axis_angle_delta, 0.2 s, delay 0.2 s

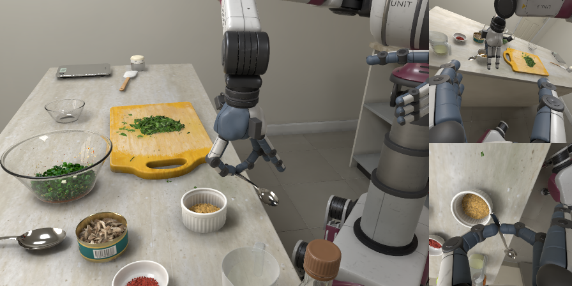R 613 -238 95, 0 -2 -100, -89 45 -1, 2, tips 0 -13 129, 23 91 139, 0 7 130, -23 91 139. L 438 -31 273, 46 -80 -39, -75 -58 32, 126, tips 0 76 145, 23 -74 147, 0 -74 147, -23 -74 147. Camera 1158 76 473, -74 -50 -45, -57 82 2

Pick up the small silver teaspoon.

right position: 1.1 0.3 0.1; rotation: -0.04 0.01 1.00 18.1; gripper: 0.0; thumb: 0.0 0.3 -0.2; index: 0.0 -0.1 0.1; middle: 0.0 -0.3 -0.2; ring: 0.0 -0.1 0.1
left position: 0.0 0.0 0.0
